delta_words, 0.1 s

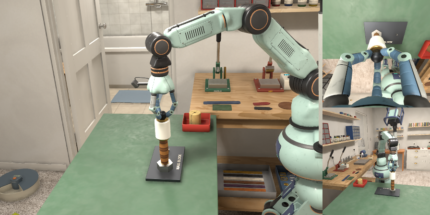R -22 527 1130, 1 100 0, 61 0 79, 22, tips 0 -18 145, 19 8 146, -14 12 146. Base. Camera 765, -2 41 91, 100 5 0

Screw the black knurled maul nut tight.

R up 1 ccw 2 close 15t500516492i473492486m518482487 B500500500
